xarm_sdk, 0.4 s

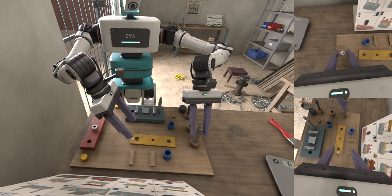R 581 -1 1007, 7 48 -87, 99 -15 0, 70. L 598 263 977, 46 0 -89, 0 -100 0, 39. Base. Camera 920 21 1390, -80 8 -60, 8 100 3
right.set_servo_cartesian([580.6, -1.3, 1006.5, -179.8, -29.1, 81.6])
right.set_gripper_position(462)
left.set_servo_cartesian([598.4, 263.3, 977.3, 180.0, -27.4, -0.2])
left.set_gripper_position(259)
base.move(0.0, 0.0, 0.0)

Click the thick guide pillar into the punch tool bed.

right.set_servo_cartesian([580.6, -1.1, 1006.5, -179.8, -29.1, 81.6])
right.set_gripper_position(465)
left.set_servo_cartesian([597.9, 263.4, 973.1, 179.9, -27.4, -0.2])
left.set_gripper_position(60)
base.move(-0.1, 0.0, 0.0)
